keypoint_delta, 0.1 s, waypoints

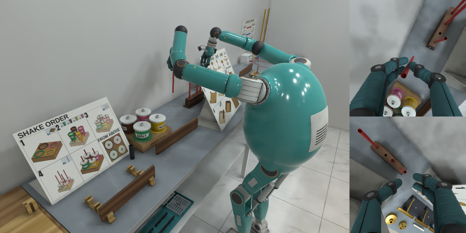R 204 466 1599, -24 95 18, -17 -22 96, 22, tips 0 -20 145, 12 19 146, -12 19 146. L -4 435 1437, -17 96 24, 95 22 -21, 2, tips 0 10 146, 12 -7 146, -12 -11 147. Base. Camera 722, 0 48 88, 100 0 0

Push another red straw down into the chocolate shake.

R497509499500499504501501496t500500500i500499500m500499500 L471493456495499499504501496t500498499i500500500m500503499 B500500500
